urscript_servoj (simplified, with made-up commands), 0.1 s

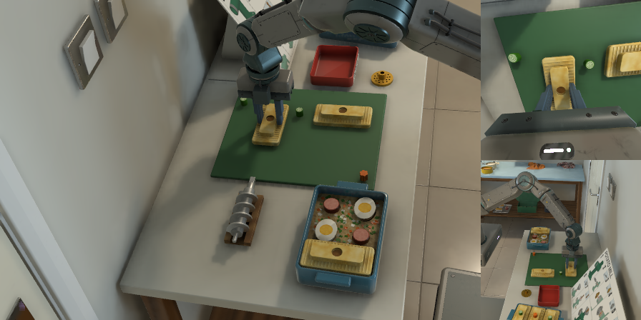R joints -13 55 -35 84 37 53 52, 646 -93 35, -1 0 -100, -100 -8 1, 32. Torso joints 524. Base. Camera 245 924 1047, 30 -63 -72, -94 -31 -13
servoj([-0.2216, 0.9626, -0.6165, 1.4612, 0.6380, 0.9310, 0.9113])
rq_move(181)
set_torso([0.524])
set_base([0.000, 0.000, 0.0000])

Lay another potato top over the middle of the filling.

servoj([-0.2551, 0.9100, -0.6516, 1.4812, 0.6235, 0.9715, 0.8747])
rq_move(186)
set_torso([0.525])
set_base([0.000, 0.000, -0.0003])
